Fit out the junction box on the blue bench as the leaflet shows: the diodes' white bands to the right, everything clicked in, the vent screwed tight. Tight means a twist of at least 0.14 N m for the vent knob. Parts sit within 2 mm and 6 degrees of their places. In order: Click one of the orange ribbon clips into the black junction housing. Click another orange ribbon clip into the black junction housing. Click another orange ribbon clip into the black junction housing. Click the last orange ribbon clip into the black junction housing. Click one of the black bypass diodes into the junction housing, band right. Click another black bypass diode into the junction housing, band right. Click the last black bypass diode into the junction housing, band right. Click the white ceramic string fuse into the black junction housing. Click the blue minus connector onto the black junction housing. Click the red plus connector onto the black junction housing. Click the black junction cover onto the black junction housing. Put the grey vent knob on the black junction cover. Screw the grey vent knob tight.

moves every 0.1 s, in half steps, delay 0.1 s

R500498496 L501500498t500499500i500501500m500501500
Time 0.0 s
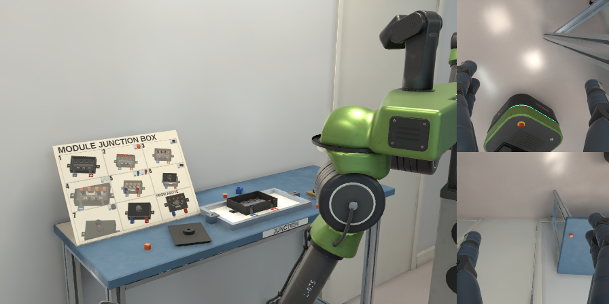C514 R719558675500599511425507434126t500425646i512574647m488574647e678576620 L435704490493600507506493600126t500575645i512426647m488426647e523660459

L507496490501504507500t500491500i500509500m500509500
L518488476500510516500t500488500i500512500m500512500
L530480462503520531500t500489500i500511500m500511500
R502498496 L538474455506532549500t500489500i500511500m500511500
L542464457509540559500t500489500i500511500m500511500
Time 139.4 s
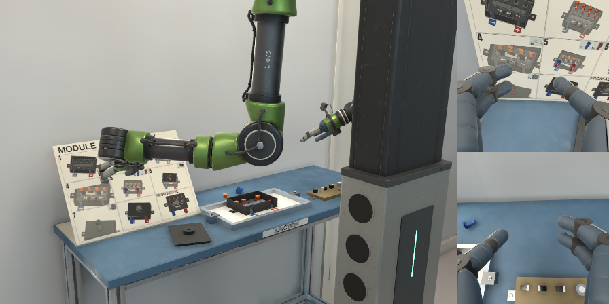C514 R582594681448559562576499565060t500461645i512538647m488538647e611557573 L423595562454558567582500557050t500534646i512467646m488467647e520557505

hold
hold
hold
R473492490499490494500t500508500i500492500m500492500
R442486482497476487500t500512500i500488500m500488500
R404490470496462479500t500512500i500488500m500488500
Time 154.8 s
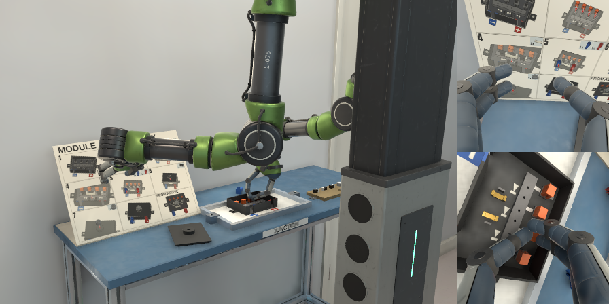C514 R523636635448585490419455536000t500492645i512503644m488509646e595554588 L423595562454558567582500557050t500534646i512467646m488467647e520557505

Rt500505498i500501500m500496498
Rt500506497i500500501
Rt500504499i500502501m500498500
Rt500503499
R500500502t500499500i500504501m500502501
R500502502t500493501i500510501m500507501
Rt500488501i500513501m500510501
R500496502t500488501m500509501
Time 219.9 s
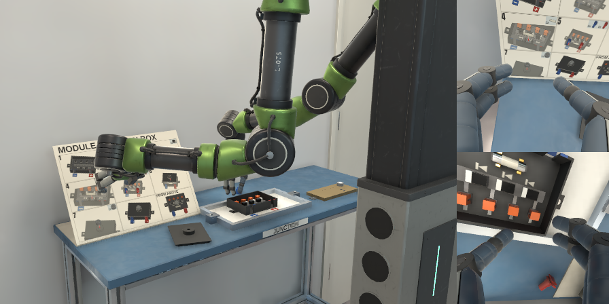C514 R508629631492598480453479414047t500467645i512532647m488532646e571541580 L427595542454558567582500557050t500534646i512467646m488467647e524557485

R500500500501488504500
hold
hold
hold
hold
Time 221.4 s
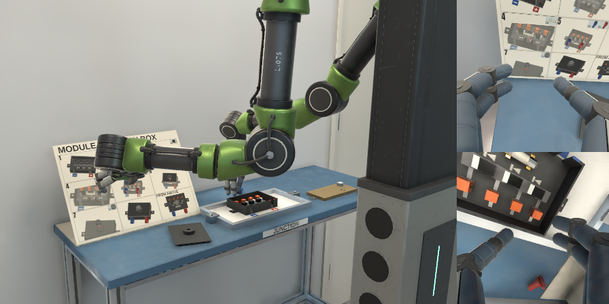C514 R508629631492598480464479409047t500467645i512532647m488532646e573542579 L427595542454558567582500557050t500534646i512467646m488467647e524557485

B519479500
B530468500
B537461500
B540457500
B539458500
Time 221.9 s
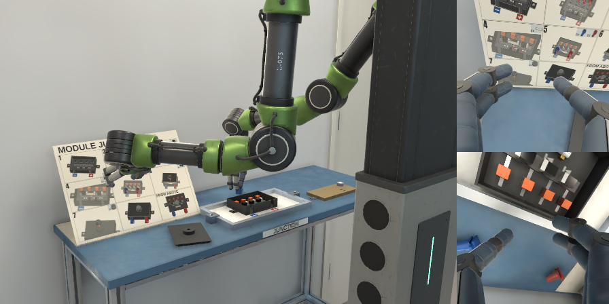C514 R511629646492598481464479409047t500467645i512532647m488532646e576542595 L430595557454557568582500557050t500534646i512467646m488467647e527557500

B535463500
B528471500
B517482500
hold
hold
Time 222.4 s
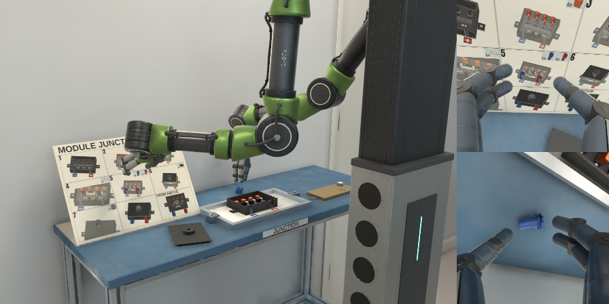C514 R516630671492598480464478409047t500467645i512532647m488532646e581543618 L435595583454558567582500557050t500534646i512467646m488467647e532557524

hold
hold
hold
hold
hold
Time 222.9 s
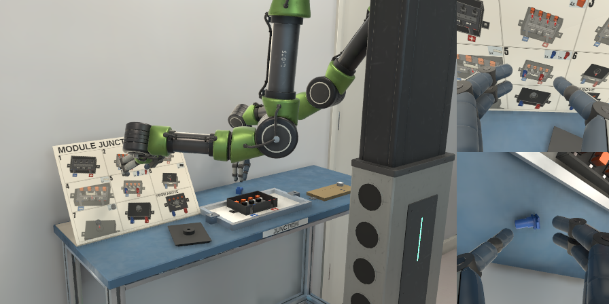C514 R515629669492598481464479409047t500467645i512532647m488532646e580542618 L434595581454558567582500557050t500534646i512467646m488467647e531557524

hold
hold
R495506493
R489516494
R491532496
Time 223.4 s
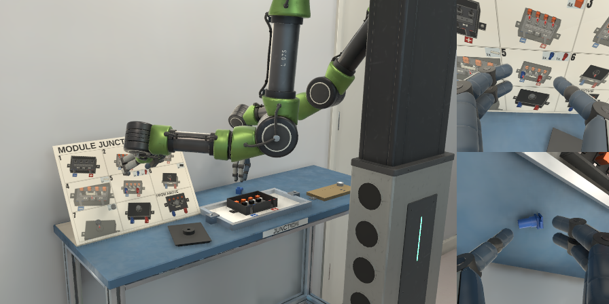C514 R515630670492598480464479409047t500467645i512532647m488532646e580542619 L434595581454558567582500557050t500534646i512467646m488467647e531557524

R494542499
R500540500
R502528498
R504514499502500500500
R505508497
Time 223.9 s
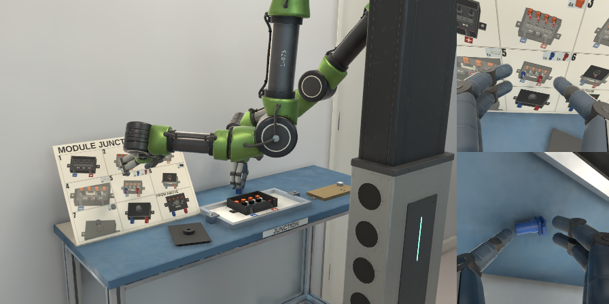C514 R513637670492598480464479409047t500467645i512532647m488532646e574537622 L434595582454558567582500557050t500534646i512467646m488467647e531557524

hold
R502502498
hold
hold
hold
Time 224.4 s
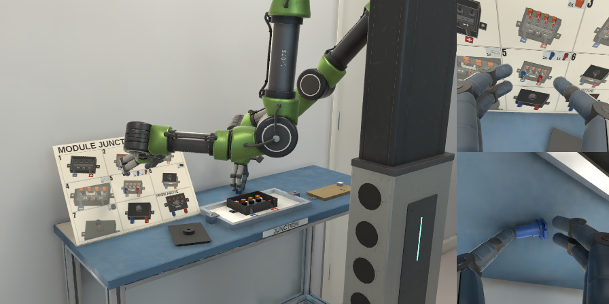C514 R514639670492598481464479409047t500467645i512532647m488532646e573536623 L434595581454558567582500557050t500534646i512467646m488467647e531557524

hold
hold
R504496499t500505500i500495500m500495500
R504494499
R504496499t500505500i500495500m500495500
Rt500505500i500495500m500495500
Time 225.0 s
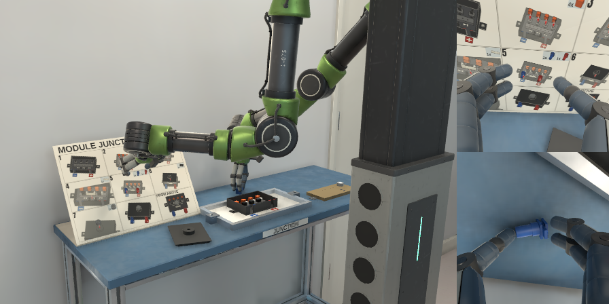C514 R514639670492598481464479409041t500470646i512528647m488529646e573537622 L434595581454558567582500557050t500534646i512467646m488467647e531557524

Rt500505500i500495500m500495500
Rt500501500i500499500m500500501
Rt500506498i500495499m500496499
Rt500512496i500491497m500492497
Rt500516495i500488496m500488496
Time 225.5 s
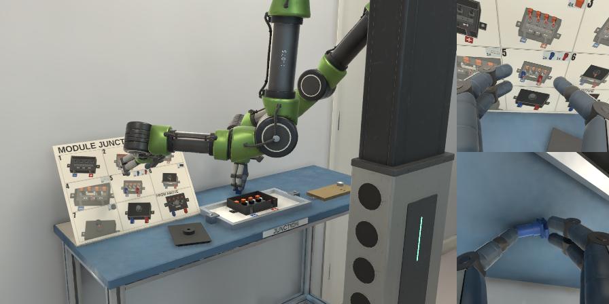C514 R514639670492598481464479409034t500474645i512526647m488526647e574537622 L434595582454558567582500557050t500534646i512467646m488467647e531557524

Rt500514495i500488496
R504496499t500513496i500488497
R505496497t500510497i500491498m500491498
R505488497t500511497i500490498m500490498
R503482496t500509498i500491498m500491498
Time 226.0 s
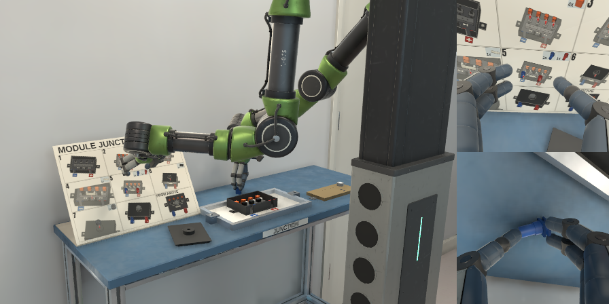C514 R514638670492598481464479409028t500478644i512523646m488523646e574537622 L434595582454558567582500557050t500534646i512467646m488467647e531557524

R502472498t500507498i500492498m500493498
R502468500
R504474499t500507498
hold
hold
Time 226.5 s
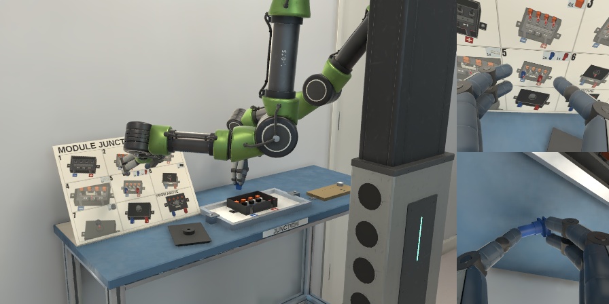C514 R514633670492598481464479409029t500477644i512523646m488523646e578540620 L434595581454558567582500557050t500534646i512467646m488467647e531557524

hold
R505486485498518500500
R509474465498538502500
R514466440497564504500
R518466420497578504500t500508498m500492498
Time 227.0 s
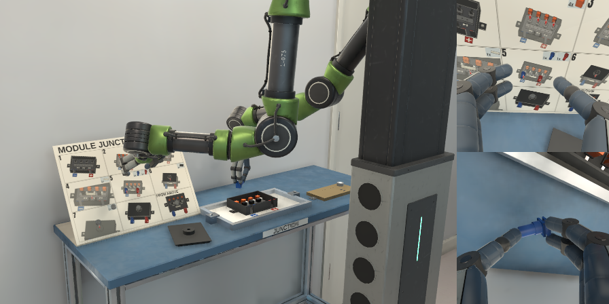C514 R514630667489598481452478415029t500477644i512523646m488523646e579542618 L434595582454558567582500557050t500534646i512467646m488467647e531557524

R521470406495590503500t500509497i500491497m500491497
R520474400495594505500t500511497i500490497m500490497
R521480398495594505500i500489497
R521486398496594507500t500513496i500488497m500489496
R521490396496594509500
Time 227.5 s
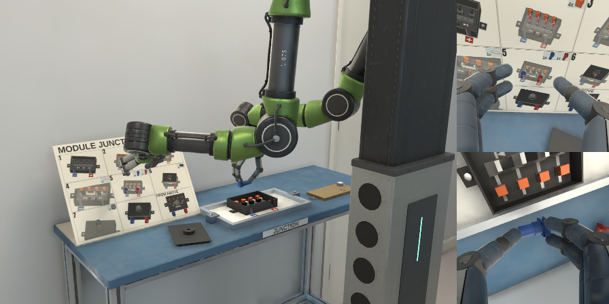C514 R518624647476597491411474463028t500477644i512523646m488523646e590550606 L434595581454558567582500557050t500534646i512467646m488467647e531557524

R522494394498594510500
R522498394498594510500
R522502394498594508500
R521506396497594505500
R518510400497592505500
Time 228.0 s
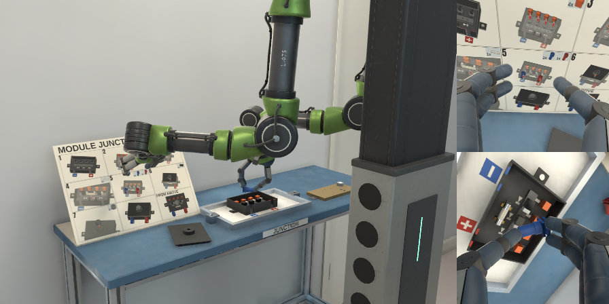C514 R522624625470595512410468529028t500478644i512523646m488523646e603555596 L434595581454558567582500557050t500534646i512467646m488467647e531557524

R516514409497584504500
R514516423498572502500
R510516441498556500500
R506516458498540500500
R505512476500524500500
